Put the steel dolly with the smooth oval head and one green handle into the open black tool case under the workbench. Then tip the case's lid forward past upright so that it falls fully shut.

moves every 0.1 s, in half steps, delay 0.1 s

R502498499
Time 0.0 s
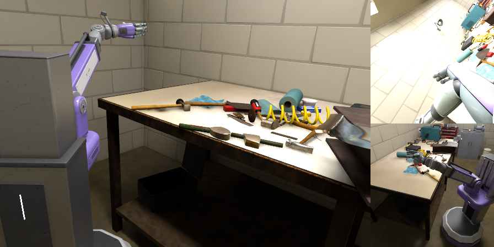C519 R433496635529483594596501471093t515490622i521603619m504605623r487605619l472601598e391520575

R519502498500500496500t500504500i500497501m500496500r500496500l500498501
R546506500499498487500t500507500i500494502m500493500r500493500l500495503
R582510499498498475500t500510500i500491503m500490500r500490500l500493504
R617514497495496465500t500501500i500499500m500499500r500495500l500496502
R636518490493494459500t500512501i500495501m500496500r500495500l500496502
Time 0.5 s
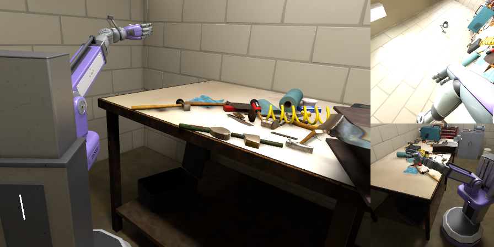C519 R444497635526480595595489472084t515498622i521597621m504597623r488597620l472596601e399524575

R641522482490492458500t500501500i500499500m500499500r500500499l500499500
R639524467485492461500t500503500i500496501m500495500r500497500l500498501
R632524453480492465500t500500499m500496500
R613522448477492473500t500507500i500493501m500498500
R583520455477496482500t501520499i499487502m500496500
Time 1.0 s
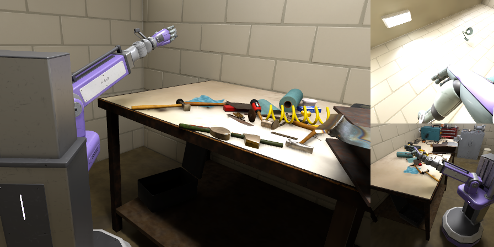C519 R478503628512486598587454483076t515502622i521594622m504593623r488593620l472593603e433534566

R540510471487498490500t500499500i500499500m500499500
R512504488i500504500
Rm500501500
hold
hold
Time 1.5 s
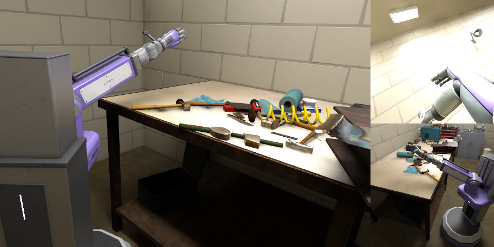C519 R485505623509494599584448489073t515503622i521592622m504592623r488593620l472593603e445535558

hold
R500506500
R500516500e500518500
R500530500e500532500
R500542500e500544500
R499552498e499550498
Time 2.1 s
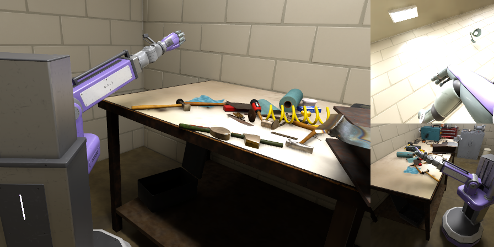C519 R485510623510494599585448488074t515503622i521592622m504592623r488593620l472593603e444538559

R499560498e497556499
R500554500e500552500
R500548500e500548500
R500544500e500546500
R500548500e500548500
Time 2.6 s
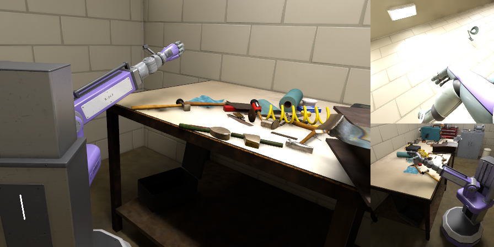C519 R485523623510494599585448489074t515503622i521592622m504592623r488593620l472593603e444552558

R500550500e500548500
R500550500e500550500
R500550500e500550500
R500546500e500548500
R500546500e500546500
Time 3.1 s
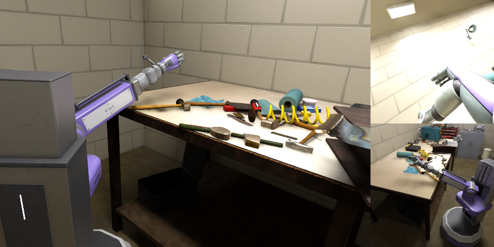C519 R485536623510494599585448489074t515503622i521592622m504592623r488593620l472593603e444564558

R499540498e500544500
R499530498e501536502
R500516500e501520502
R500504500
hold
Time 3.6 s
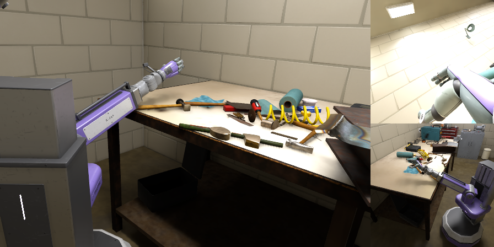C519 R485544623510494599584448488074t515503622i521592622m504592623r488593620l472593603e444574559

hold
hold
R484470489499490494500
R472438477497480484500
R483424451491478475500
R503430427483484472500
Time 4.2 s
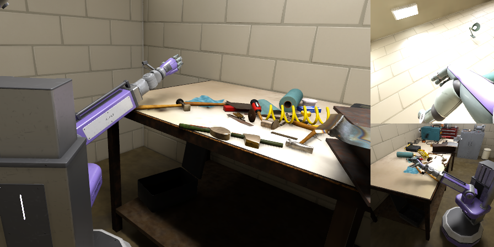C519 R482538622503494600582444494074t515503622i521592622m504592623r488593620l472593603e445570556

R529454402469494474500
R548480385456502480500
R560508378449510488500
R560526379447516493500
R558540383446522496500
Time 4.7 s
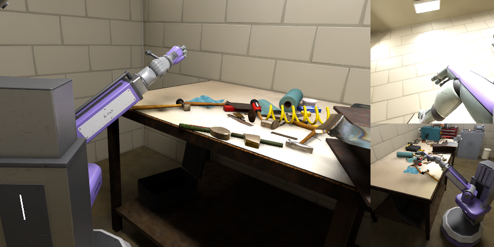C519 R490530597500524597571431517075t515503622i521592622m504592623r488593620l472593603e456554531

R555548386446524497500
R552554385445524500500
R549554389448524501500
R550554386446524502500
R549552389446522502500
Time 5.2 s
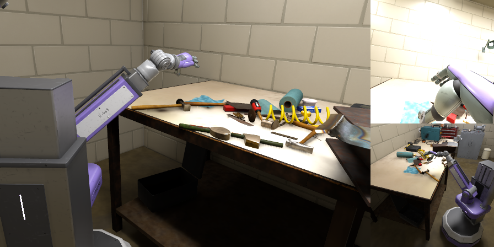C519 R504544566517565574575443533075t515503622i521592622m504592623r488593620l472593603e459545511

R551548388446522502500
R552546385445522505500
R554544384444522507500
R554542384444522507500
R553538383445520509500
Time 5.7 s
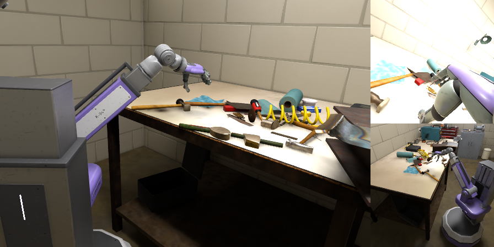C519 R517557534525591533584463539075t515503622i521592622m504592623r488593620l472593603e465539500

R553536383443520510500
R553536383444520512500
R551536383446518511500
R546532397452516510500
R536526418459512507500
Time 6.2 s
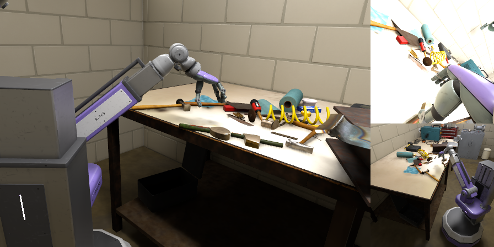C519 R530567501517597485594489534075t515503622i521592622m504592623r488593620l472593603e477536494

R522516451474506505500
R514510476486502502500
R506504493
R501502502497500499500
hold
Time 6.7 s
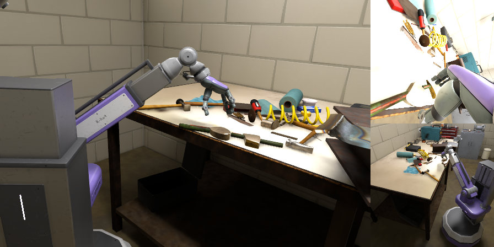C519 R535571487510593465596500529075t515503622i521592622m504592623r488593620l472593603e484538492

hold
R501498502
hold
hold
R499498503
hold
R499498503
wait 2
R500514500
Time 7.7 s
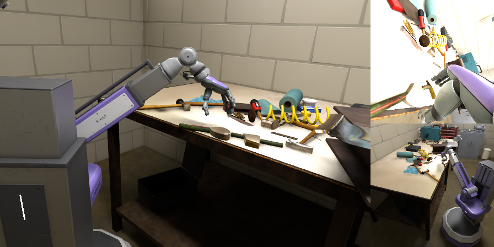C519 R535571487511593464596500529075t515503622i521592622m504592623r488593620l472593603e484538493

R502530499
R504546500
R504550500
R503548501
R500544500
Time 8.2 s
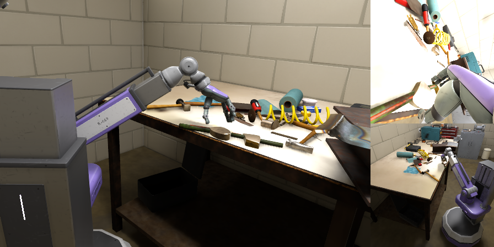C519 R536581487511593464596500529075t515503622i521592622m504592623r488593620l472593603e484545492

R498536501
R498530501
R498522501
R500518500
R500510500
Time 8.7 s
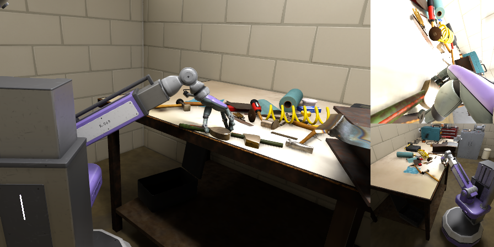C519 R536589487511593464596500529075t515503622i521592622m504592623r488593620l472593603e484553492

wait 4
R496500502
hold
hold
hold
Rt500504500m500497500r500498500l501497501
Rt500506500m500495500r500496500l501496502
Rt500505500
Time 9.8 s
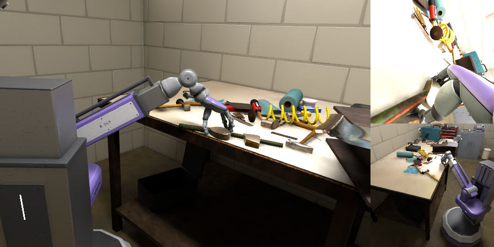C519 R536590487511593464596500529074t515503622i521592622m504592623r488593620l472592603e484555492

Rt500503500m500499500r500496500
Rt500502500m500501500r500496500l500496501
Rr500496500l500496501
Rt500502500r500496500
Rt500502500r500501500l499500500
Rl500501500
Rt500502500l500501500
Rt500502500
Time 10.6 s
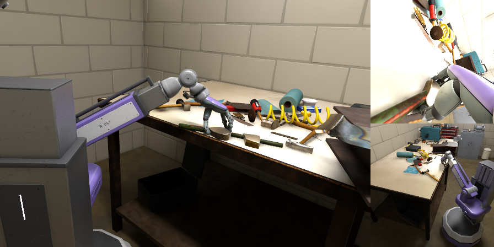C519 R536590487511593464596500529066t515510622i521592622m504590623r488588620l472586605e484555492

Rl500497501
Rl500496501
Rt500501500l500496501
Rl500496501
hold
Rl500497501
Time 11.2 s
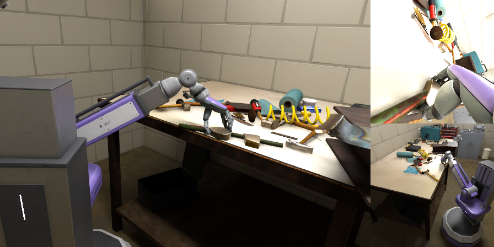C519 R536590487511593464596500529064t515512622i521592622m504590623r488588620l472581606e483555492

Rt500510499i500493501m500496500r500499500l500506498
Rt501524495i500485501m500492499r500497500
Rt503535490i499479501m500488499r500495500
hold
Rt503535489i499481500m500487498r500495500l500499500
Rl500498501
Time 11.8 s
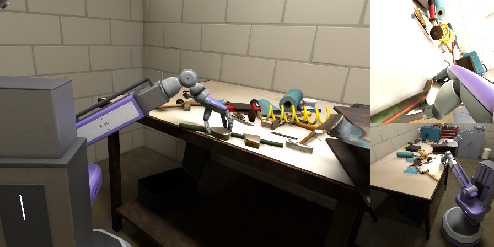C519 R536590487511593464596500529058t515516622i521588623m504589623r487587620l472587605e484555492

hold
Rm501487499r501495500
R497496499499500498500
R497488499
R498478501
R498460501
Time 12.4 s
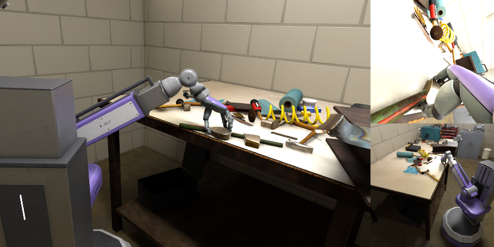C519 R536590487510593464596501529057t517516622i521587623m504588623r488587620l472585606e484554492

R498446501
R498442501t498536487r500496500
R497438503
R498446505
R497456503t497535487
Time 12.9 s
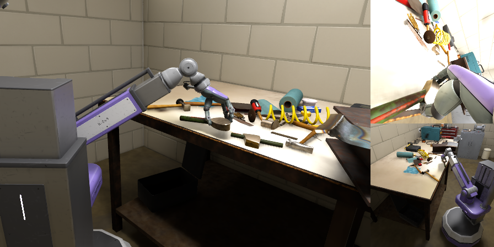C519 R536579487511593464596500529057t519515623i521587623m504587623r487585620l472585606e484545492

R498474501
hold
hold
R497494503t497536488r501496500
hold
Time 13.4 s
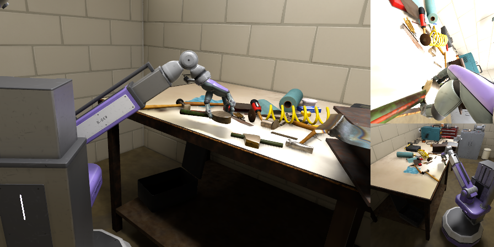C519 R536574487511593464596499529057t518515622i521587623m504587623r487585620l472585606e484541492

hold
R487488481498504501500
R475482459495510502500
R456482425490518502500t496536487
R444490407488524503500
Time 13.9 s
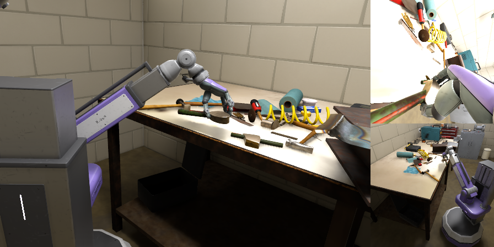C519 R533573481509592462597501524057t517515622i521587623m504587623r488585620l472585606e483540490

R436508395485526505500
R439528396484526507500
R453554403484524509500
R468576413485520511500
R492596432488514512500
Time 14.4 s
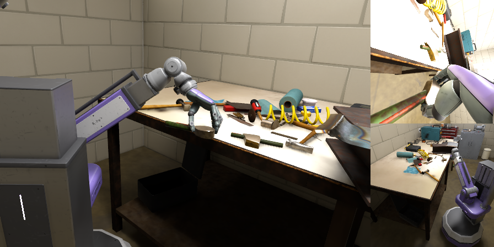C519 R519581455496587451600506503057t515515622i522587623m504588623r488586620l472585606e473546479

R508610444491510510500
R519616459497504508500
R525618472500498509500t499535488i499482500m502488498
R529620481501496508500
R530620489505494507500
